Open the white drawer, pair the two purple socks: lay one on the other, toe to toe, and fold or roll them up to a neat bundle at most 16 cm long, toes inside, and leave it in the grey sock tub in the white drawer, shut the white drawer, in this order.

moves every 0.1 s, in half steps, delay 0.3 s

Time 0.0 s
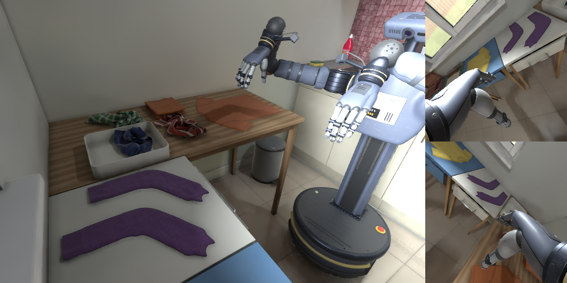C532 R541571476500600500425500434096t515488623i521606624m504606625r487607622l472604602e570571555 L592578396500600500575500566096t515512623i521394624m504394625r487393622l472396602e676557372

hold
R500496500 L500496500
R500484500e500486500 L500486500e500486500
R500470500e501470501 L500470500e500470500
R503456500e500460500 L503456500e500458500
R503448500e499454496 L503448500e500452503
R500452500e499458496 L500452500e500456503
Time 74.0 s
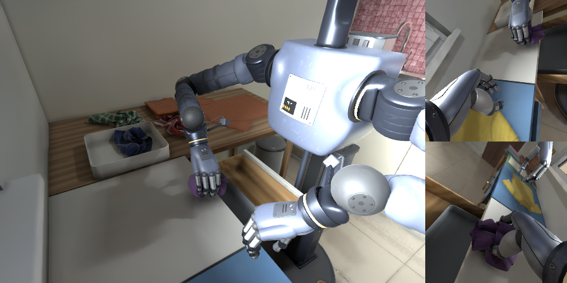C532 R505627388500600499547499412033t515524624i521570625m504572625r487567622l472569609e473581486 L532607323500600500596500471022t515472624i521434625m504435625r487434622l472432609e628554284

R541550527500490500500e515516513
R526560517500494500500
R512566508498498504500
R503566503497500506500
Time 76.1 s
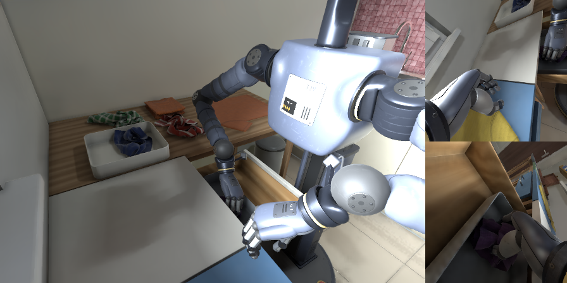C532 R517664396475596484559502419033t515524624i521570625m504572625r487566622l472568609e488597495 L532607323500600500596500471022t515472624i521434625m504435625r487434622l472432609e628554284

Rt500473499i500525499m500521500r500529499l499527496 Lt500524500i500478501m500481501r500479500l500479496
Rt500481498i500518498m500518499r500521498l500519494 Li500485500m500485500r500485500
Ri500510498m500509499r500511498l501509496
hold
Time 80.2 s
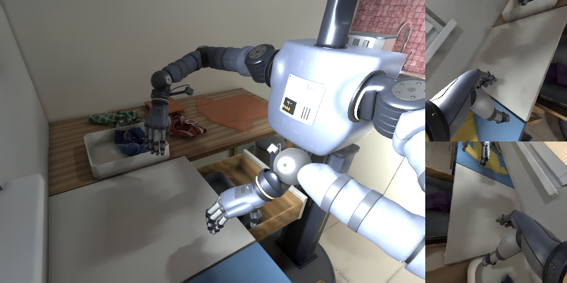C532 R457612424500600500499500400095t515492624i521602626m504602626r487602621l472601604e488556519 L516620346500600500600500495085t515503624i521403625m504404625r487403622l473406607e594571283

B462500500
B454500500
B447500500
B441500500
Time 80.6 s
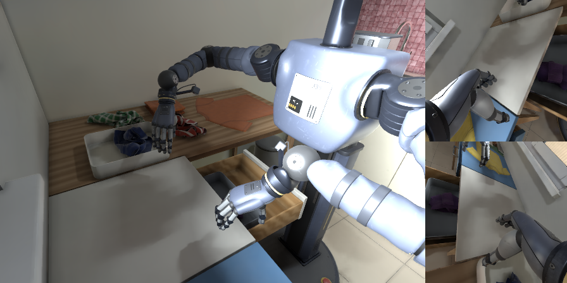C532 R465613428500600500499500400095t515492624i521602626m504602626r487602621l472601604e494556523 L524620350500600500600500495085t515503624i521403625m504404625r487403622l473406607e600571287

B436500500
B433500501
B431500501
B431500500
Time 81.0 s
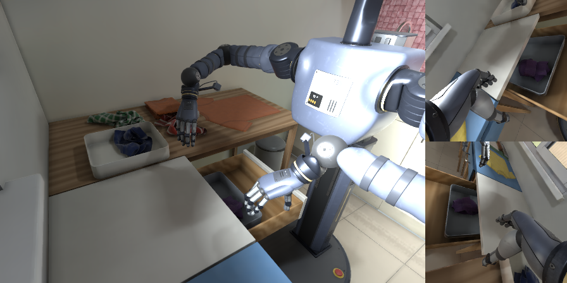C532 R488612443500600500499500400095t515492624i521602626m504602626r487602621l472601604e519556538 L547620364500600500600500495085t515503624i521403625m504404625r487403622l473406607e625571302

B432500500
B434500500
B437500500
B442500500
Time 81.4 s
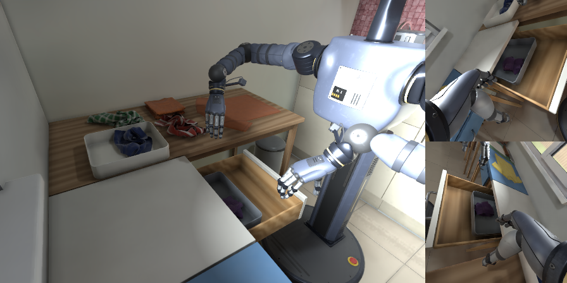C532 R510612457500600500499500400095t515492624i521602626m504602626r487602621l472601604e538556550 L569620378500600500600500495085t515503624i521403625m504404625r487403622l473406607e644571314

R499500499 L497500500500498500500 B448500500
B456500500
B464500500
B473500500
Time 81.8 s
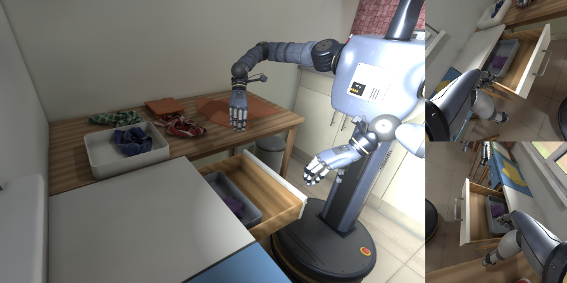C532 R535612472500600500499500400095t515492624i521602626m504602626r487602622l472601604e566556567 L594620394500600500600500496085t515503624i521403625m504404625r487403622l473406607e672571331

L499502499 B483500500
B493500500
hold
hold
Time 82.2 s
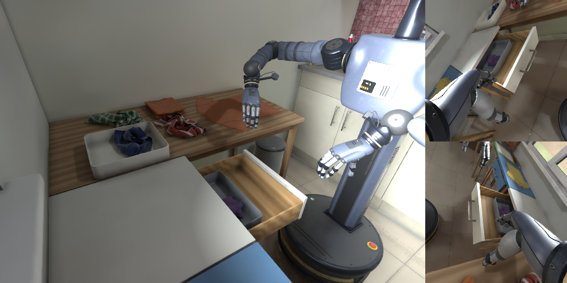C532 R545612478500600500499500400095t515492624i521602626m504602626r487602621l472601604e575556573 L604620400500600500600500496085t515503624i521403625m504404625r487403622l473406607e681571337

hold
hold
L502506509499498501500
L498518518500494503500
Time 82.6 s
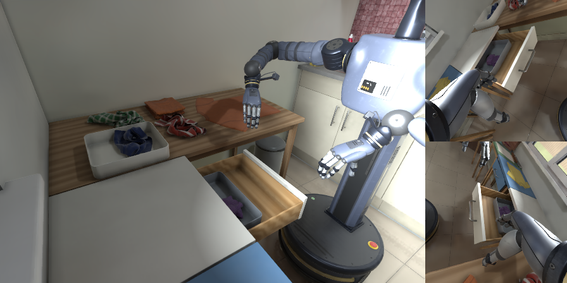C532 R545612478500600500499500400095t515492624i521602626m504602626r487602621l472601604e576556574 L604620400500600500600500496085t515503624i521403625m504404625r487403622l473406607e683571338

L497532535501490504500
L496544549500486506500
L498560566498480507500
L497570576498476510500
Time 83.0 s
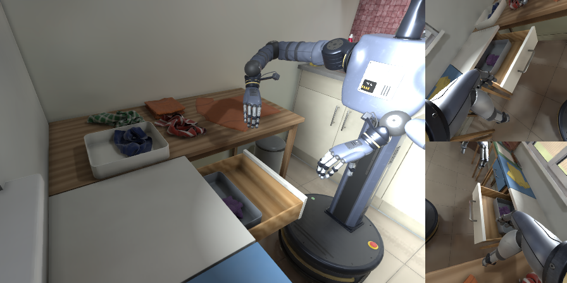C532 R545612478500600500499500400095t515492624i521602626m504602626r487602622l472601604e576556574 L604624404498600500600502500085t515503624i521403625m504404625r487403622l473406607e680576340

L495574583498476513500e449596574
L493574582497476511500
L491572579497478511500
L485570573498478510500
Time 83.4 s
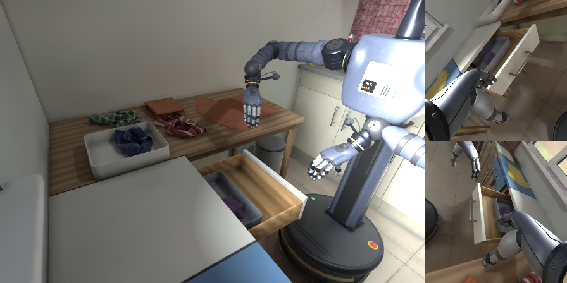C532 R545612478500600500499500400095t515492624i521602626m504602626r487602621l472601604e576556574 L603636417493600499599507514085t515503624i521403625m504404625r487403622l473406607e672590348

L480566564498480510500e477556581
L473564557497484511500e477544575
L468560548497488511500e479536568
L466556542497490508500e482528563
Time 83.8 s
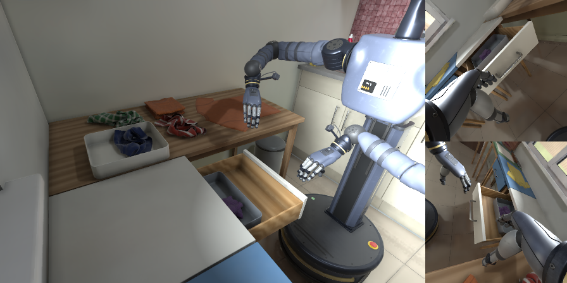C532 R545612478500600500499500400095t515492624i521602626m504602626r487602621l472601604e576556574 L600651433486599495594515530085t515503624i521403625m504404625r487403622l473406607e664608366

L462544529498492507500e482518552
L461534517498492507500e484510539
L457522501e482500522
L452514487e481492506
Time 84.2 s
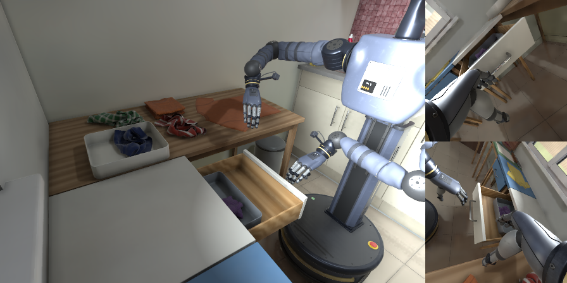C532 R545612478500600500499500400095t515492624i521602626m504602626r487602621l472601604e576556574 L593664443480598491590522538085t515503624i521403625m504404625r487403622l473406607e659616382

L445506472e478486493
L428502457m501494499r500498499e472482487
L415500448500500500500m501492499r500496499e468476486
L406500442m501490499e465472486
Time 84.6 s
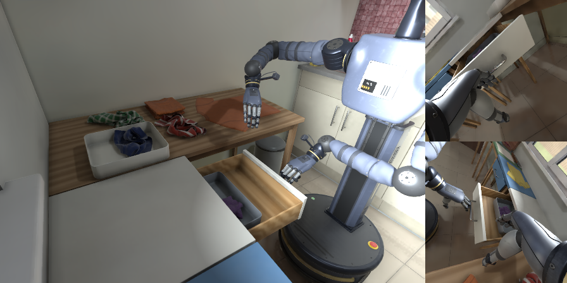C532 R546612478500600500499500400095t515492624i521602626m504602626r487602621l472601604e576556574 L584668444478597490588525541082t515503624i521403625m504409626r487405623l473406607e655617387

L404498439m501489499r500495499e464470487
L404498439m501488499r500495499e462470491
L404496439m501487499r500495498e462468497
L404496439e459468502
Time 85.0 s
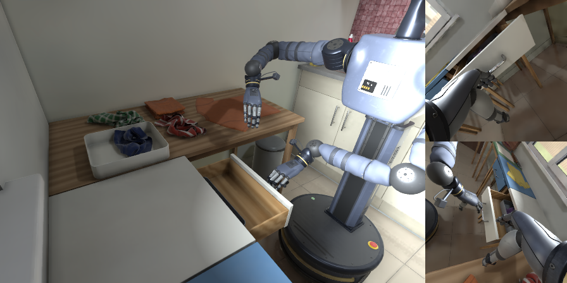C532 R546612478500600500499500400095t515492624i521602626m504602626r487602621l472601604e576556574 L568669434477597489588526541082t515503624i521403625m504409626r487405622l473406607e650613386

L402496440m501488498r500496499e456468508
L402494440m501488498e454468515
L406494442m501488498e454466521
L412494445
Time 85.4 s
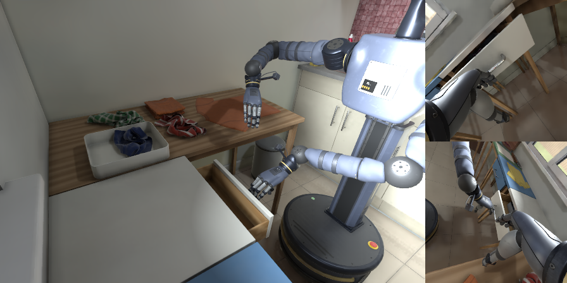C532 R546612478500600500499500400095t515492624i521602626m504602626r487602622l472601604e576556574 L547669420477597489588525541084t515503624i521403625m504405626r487403621l473406607e640606386

L421494453
L434492460r501498500
L446492468m502489497r501499500
L457492474
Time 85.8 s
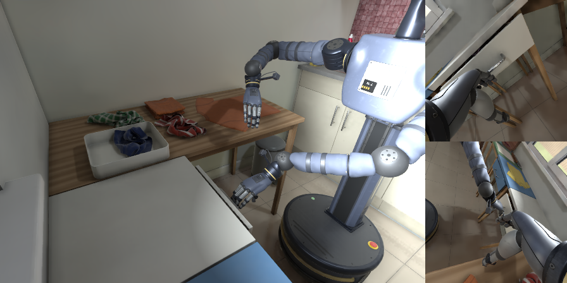C532 R545612478500600500499500400095t515492624i521602626m504602626r487602621l472601604e576556574 L530669410478597489588525542085t515503624i521403625m503404626r487401621l473406607e631600392

L466494480
L471494486m502488498r499500500
L479492489r499501500
L482494489m502485498
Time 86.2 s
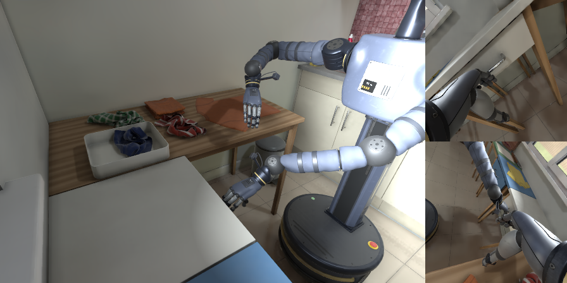C532 R545612478500600500499500400095t515492624i521602626m504602626r487602621l472601604e576556574 L522669405478597490588525542084t515503624i521403625m504404625r488401621l473406607e625596399

hold
Lm502481497
L486496491m502479497r500495499
Lm502478496
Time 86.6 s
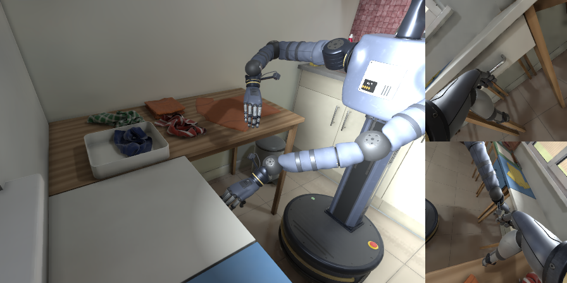C532 R546612478499600500499500400095t515492624i521602626m504602626r487602621l472601604e576556574 L521669404476596489587526542082t515503624i521403625m504410626r488406622l473406607e624595402

Lm502476496r499494499
Lm503476496r499493499
Lm503474495
Lm503474495r499493499
L489494491m503473494r499493499
L492492494m503473494
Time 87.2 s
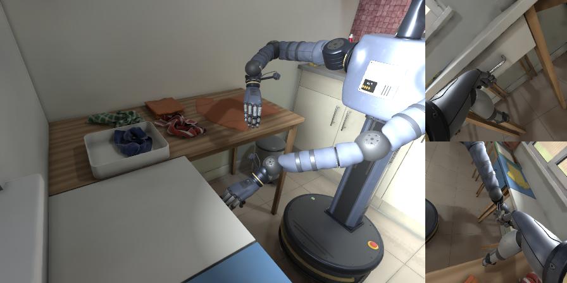C532 R546612478500600500499500400095t515492624i521602626m504602626r487602621l472601604e576556574 L521669404475596489586527542082t515503624i521403625m504408626r488405622l473406607e624595402

L500490500m503473493r499494498
L512486508
L529476517r500498499e521504446
L547468522r500503501e528506433
L563466524m499502500r501505501
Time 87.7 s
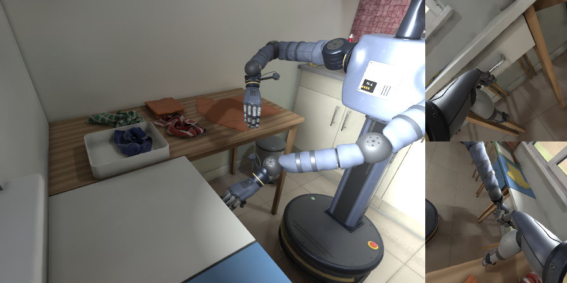C532 R545612478500600500499500400095t515492624i521602626m504602626r487602621l472601604e576556574 L522669405477597489587526542087t515503624i521403625m505400625r487398621l473405607e626597398

L571462524m498516504
L566456521m498518505
L557456515m498515504
L545464511
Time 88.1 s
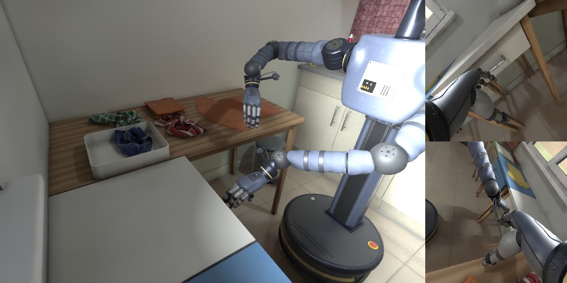C532 R545612478500600500499500400095t515492624i521602626m504602626r487602621l472601604e576556574 L532663410477597489588525541094t515503624i521403625m506384621r487401621l473405607e634599385

L531476507e511494476
L518488505m500502500
L507494502
hold
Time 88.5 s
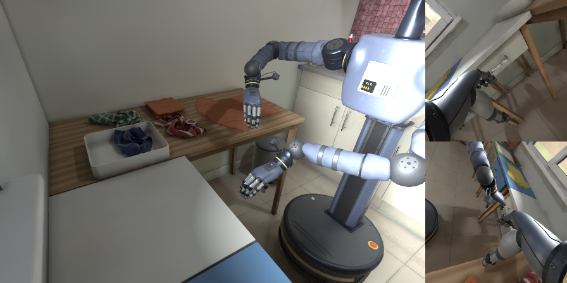C532 R545612478500600500499500400095t515492624i521602626m504602626r487602621l472601604e576556574 L543654413477597489588525541086t515503624i521403625m504402625r488402621l473405607e639599377

hold
hold
hold
hold
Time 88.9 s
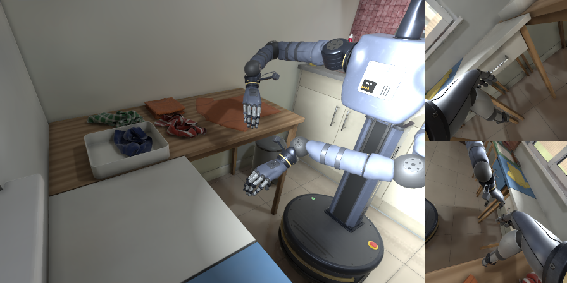C532 R545612478500600500499500400095t515492624i521602626m504602626r487602621l472601604e576556574 L545653413477597489588525541085t515503624i521403625m504403625r488402621l473405607e639599377

hold
hold
hold
hold
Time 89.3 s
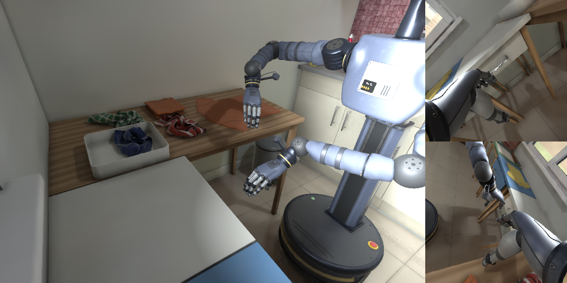C532 R545612478500600500499500400095t515492624i521602626m504602626r487602621l472601604e576556574 L545653413477597489588525541085t515503624i521403625m504403625r488402621l473405607e639599377

hold
hold
hold
hold
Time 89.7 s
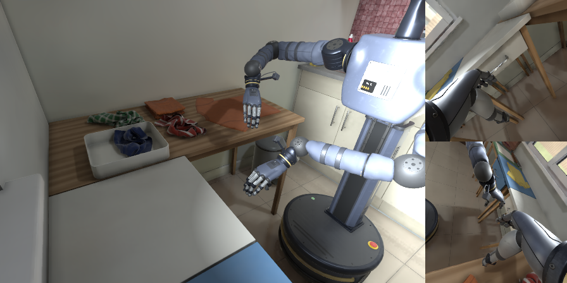C532 R545612478500600500499500400095t515492624i521602626m504602626r487602621l472601604e576556574 L545653413477597489588525541085t515503624i521403625m504403625r488402621l473405607e639599377

done
